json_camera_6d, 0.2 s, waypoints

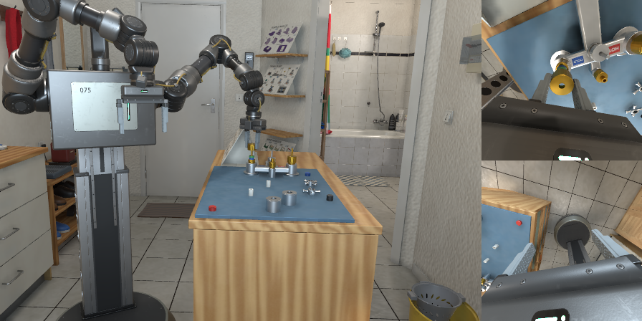R -278 -91 1090, -3 98 21, -90 7 -44, 110. L 51 -66 1700, -3 98 21, 84 14 -53, 40. Base. Camera 1292, 3 -98 -21
{"right": {"position": [-0.278, -0.091, 1.090], "rotation": [0.443, 0.200, -0.874, -0.896, 0.070, -0.438], "gripper": 0.110}, "left": {"position": [0.051, -0.066, 1.700], "rotation": [0.544, -0.157, 0.824, 0.838, 0.140, -0.527], "gripper": 0.040}, "base": [0.000, 0.000, 0.000]}

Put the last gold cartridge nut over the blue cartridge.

{"right": {"position": [-0.278, -0.092, 1.090], "rotation": [0.443, 0.200, -0.874, -0.896, 0.070, -0.438], "gripper": 0.110}, "left": {"position": [0.050, -0.055, 1.703], "rotation": [0.544, -0.157, 0.824, 0.838, 0.140, -0.527], "gripper": 0.030}, "base": [0.000, 0.000, -0.001]}
